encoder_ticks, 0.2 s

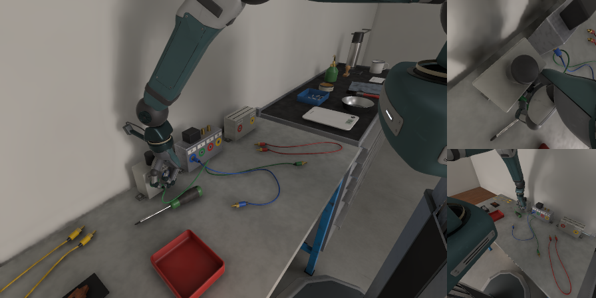R joints -10 75 69 40 113, 632 126 39, 8 58 -81, -22 -79 -58, 0, tips 13 37 105, 19 57 108, 6 45 63. Torso joints 858. Base. Camera 248 514 504, 35 -76 -54, -91 -41 -2
1936,2907,2831,2501,3334,0,13,37,105,19,57,108,6,45,63,858,0,0,2048

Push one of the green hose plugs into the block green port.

1936,2907,2825,2502,3331,0,14,37,105,19,56,108,6,45,63,858,0,0,2048
